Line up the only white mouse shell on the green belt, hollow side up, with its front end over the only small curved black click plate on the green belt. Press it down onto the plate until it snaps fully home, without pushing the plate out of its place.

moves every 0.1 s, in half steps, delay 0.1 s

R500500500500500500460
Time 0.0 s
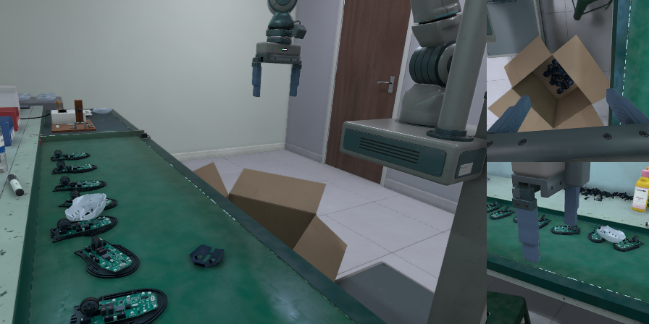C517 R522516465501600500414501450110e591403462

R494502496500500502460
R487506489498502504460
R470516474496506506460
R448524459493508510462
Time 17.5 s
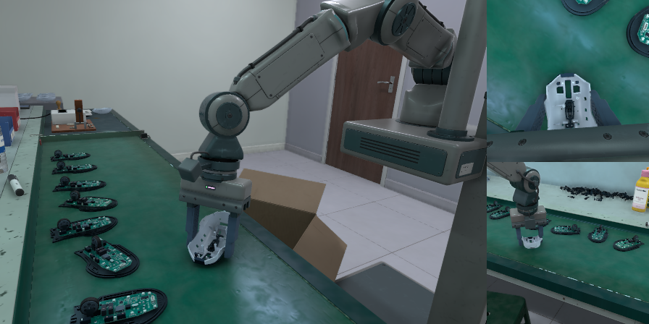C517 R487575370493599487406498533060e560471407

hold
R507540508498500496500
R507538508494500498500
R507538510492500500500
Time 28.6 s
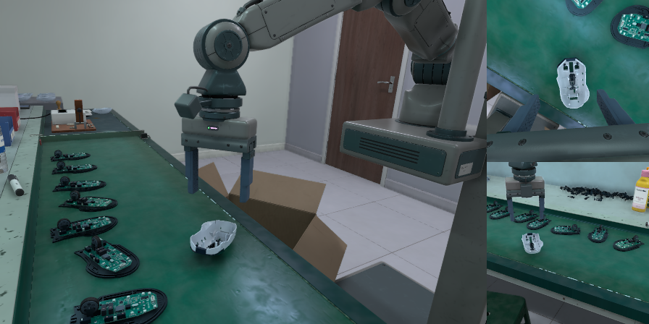C517 R490550373501600498406502534082e565458407

R500500500
hold
hold
hold
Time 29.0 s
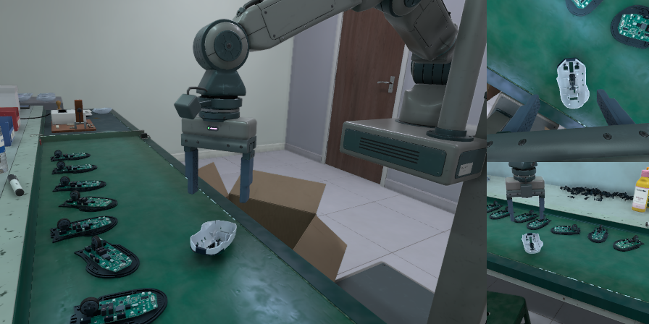C517 R490550373501600498406502534082e565459407

hold
hold
hold
hold
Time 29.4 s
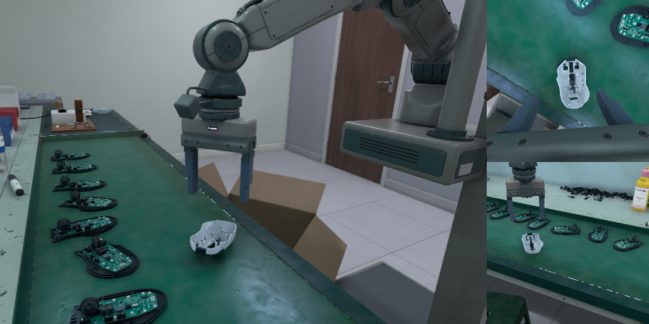C517 R490550373501600498406502534082e565459407

done
